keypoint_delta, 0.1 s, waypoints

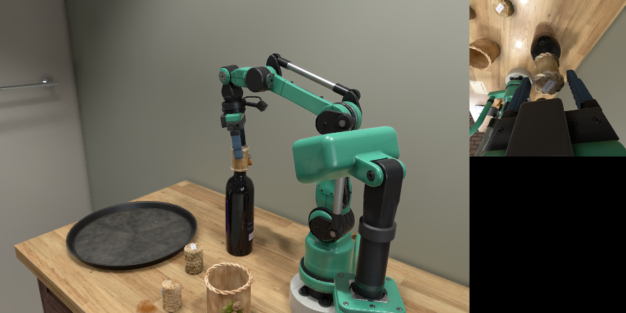R 14 282 876, 14 99 -2, 15 -1 99, 57. Camera 562, 0 32 95, 100 0 0

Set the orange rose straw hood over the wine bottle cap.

R501499501497499494498501503
